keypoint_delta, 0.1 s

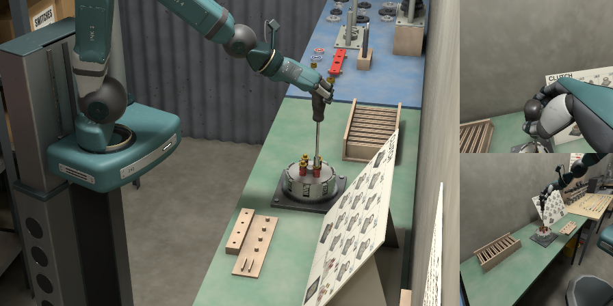R 194 746 1556, 47 73 49, 71 2 -71, 28, tips 14 24 125, 24 67 125, 6 67 126. Base. Camera 1041, -1 50 86, 100 2 0

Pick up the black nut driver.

R500504500511500490489499511t500504499i500499500m500496499 B500500500
